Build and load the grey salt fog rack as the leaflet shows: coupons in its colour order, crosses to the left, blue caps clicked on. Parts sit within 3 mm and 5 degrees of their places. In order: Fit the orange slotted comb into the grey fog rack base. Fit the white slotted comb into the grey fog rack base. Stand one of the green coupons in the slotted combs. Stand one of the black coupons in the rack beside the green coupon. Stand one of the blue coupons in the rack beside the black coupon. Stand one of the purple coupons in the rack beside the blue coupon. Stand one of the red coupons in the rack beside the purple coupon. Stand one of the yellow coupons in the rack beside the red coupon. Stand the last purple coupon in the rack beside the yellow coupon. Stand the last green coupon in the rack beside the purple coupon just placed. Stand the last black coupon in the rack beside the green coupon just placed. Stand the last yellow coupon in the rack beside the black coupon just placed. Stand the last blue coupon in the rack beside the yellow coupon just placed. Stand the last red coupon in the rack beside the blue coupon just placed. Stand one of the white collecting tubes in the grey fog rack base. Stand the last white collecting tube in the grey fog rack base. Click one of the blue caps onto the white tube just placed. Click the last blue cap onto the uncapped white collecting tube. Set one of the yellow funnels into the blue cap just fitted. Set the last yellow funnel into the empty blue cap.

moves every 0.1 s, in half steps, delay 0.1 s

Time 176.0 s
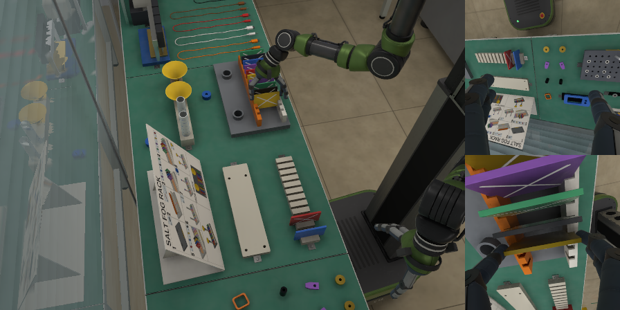C556 R531802522504598480600498510101t500443646i512554647m488569647e616723489 L588732335482596522505523403126t500575645i512426647m488426647e650723388

hold
Rt500488500i500510500
Ri500511499
Rt500487499i500513498
Rt500494499i500511498
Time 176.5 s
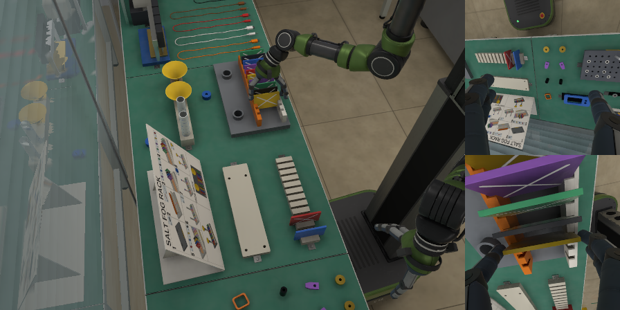C556 R531802522504598480600498510112t500435646i512559648m488569647e616723489 L588732335482596522505523403126t500575645i512426647m488426647e650723388

Rt500500499i500504499
Rt500503500i500500501
Ri500498501
hold
Rt500501500
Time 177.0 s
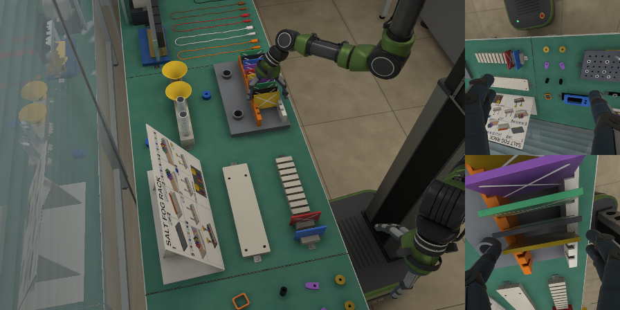C556 R531802522504598480600498510118t500432646i512567647m488569647e616723489 L588732335482596522505523403126t500575645i512426647m488426647e650723388

Ri500499500
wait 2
R500480506t500499500i500501500m500498500
R498458510500498500500
R494432500501488502500t500499500
R493420478501476504500
